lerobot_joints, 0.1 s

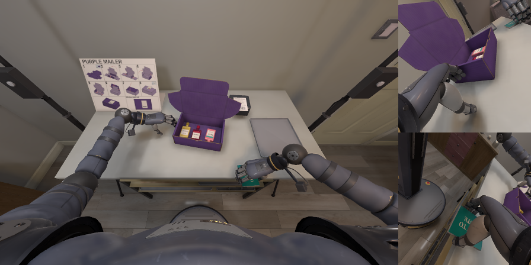R joints 2 65 -32 120 89 -62 -67, 297 -228 306, -3 1 -100, -12 99 1, 78, tips 15 0 124, 21 93 126, 4 93 125, -13 93 121, -28 95 107. L joints 29 30 -22 73 91 -71 -69, 561 172 332, 4 -38 -92, -31 88 -37, 77, tips 15 -1 124, 21 -93 125, 4 -93 125, -12 -94 121, -28 -95 107. Torso joints 743. Base. Head 0 54. Camera 123 0 919, 58 0 -81, 0 -100 0
{"right_j1.pos": 1.9, "right_j2.pos": 64.7, "right_j3.pos": -32.4, "right_j4.pos": 119.7, "right_j5.pos": 88.6, "right_j6.pos": -62.3, "right_j7.pos": -67.5, "right_grip.pos": 81, "right_thumb_x.pos": 15.0, "right_thumb_y.pos": 0.5, "right_thumb_z.pos": 124.4, "right_index_x.pos": 20.9, "right_index_y.pos": 93.1, "right_index_z.pos": 125.5, "right_middle_x.pos": 4.1, "right_middle_y.pos": 92.8, "right_middle_z.pos": 125.4, "right_ring_x.pos": -12.8, "right_ring_y.pos": 92.6, "right_ring_z.pos": 121.2, "right_little_x.pos": -28.0, "right_little_y.pos": 95.2, "right_little_z.pos": 106.9, "left_j1.pos": 29.0, "left_j2.pos": 29.5, "left_j3.pos": -21.9, "left_j4.pos": 72.9, "left_j5.pos": 91.3, "left_j6.pos": -71.1, "left_j7.pos": -69.1, "left_grip.pos": 81, "left_thumb_x.pos": 14.5, "left_thumb_y.pos": -0.6, "left_thumb_z.pos": 124.5, "left_index_x.pos": 20.8, "left_index_y.pos": -93.1, "left_index_z.pos": 125.0, "left_middle_x.pos": 3.7, "left_middle_y.pos": -93.1, "left_middle_z.pos": 125.1, "left_ring_x.pos": -12.2, "left_ring_y.pos": -94.3, "left_ring_z.pos": 121.1, "left_little_x.pos": -27.6, "left_little_y.pos": -94.9, "left_little_z.pos": 107.1, "t1.pos": 743.3, "forward.pos": 0.0, "left.pos": 0.0, "turn_left.pos": 0.0, "pan.pos": 0.0, "tilt.pos": 54.5}

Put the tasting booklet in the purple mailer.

{"right_j1.pos": 1.9, "right_j2.pos": 64.7, "right_j3.pos": -32.4, "right_j4.pos": 119.7, "right_j5.pos": 88.5, "right_j6.pos": -62.3, "right_j7.pos": -67.4, "right_grip.pos": 74, "right_thumb_x.pos": 15.0, "right_thumb_y.pos": 1.8, "right_thumb_z.pos": 124.4, "right_index_x.pos": 20.9, "right_index_y.pos": 91.7, "right_index_z.pos": 125.5, "right_middle_x.pos": 4.1, "right_middle_y.pos": 88.0, "right_middle_z.pos": 125.4, "right_ring_x.pos": -12.8, "right_ring_y.pos": 86.7, "right_ring_z.pos": 121.2, "right_little_x.pos": -27.4, "right_little_y.pos": 89.7, "right_little_z.pos": 108.9, "left_j1.pos": 29.0, "left_j2.pos": 29.5, "left_j3.pos": -21.9, "left_j4.pos": 72.9, "left_j5.pos": 91.3, "left_j6.pos": -71.1, "left_j7.pos": -69.1, "left_grip.pos": 81, "left_thumb_x.pos": 14.2, "left_thumb_y.pos": -0.1, "left_thumb_z.pos": 124.5, "left_index_x.pos": 20.8, "left_index_y.pos": -93.1, "left_index_z.pos": 124.9, "left_middle_x.pos": 3.6, "left_middle_y.pos": -92.8, "left_middle_z.pos": 125.1, "left_ring_x.pos": -12.2, "left_ring_y.pos": -94.3, "left_ring_z.pos": 121.1, "left_little_x.pos": -27.6, "left_little_y.pos": -95.0, "left_little_z.pos": 107.2, "t1.pos": 743.3, "forward.pos": 0.0, "left.pos": 0.0, "turn_left.pos": 0.0, "pan.pos": -0.1, "tilt.pos": 54.4}
